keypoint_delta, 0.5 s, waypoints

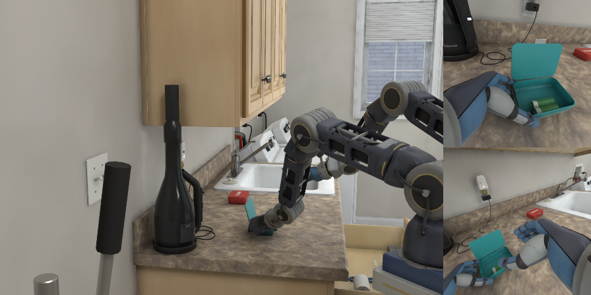R 236 412 1697, -77 57 -28, -34 0 94, 56, tips 13 5 104, 18 73 105, 3 74 105, -10 74 102. L 134 549 1636, 19 62 76, 98 -13 -14, 52, tips 12 5 104, 15 -80 106, 5 -37 53, -9 -36 47. Camera 776, 0 16 99, 100 0 0

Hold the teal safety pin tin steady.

R441504502498500505501499496t500500500i500500500m500500500r500500500 L462504506541501456583497490t497462499i500533499m500500500r500500500
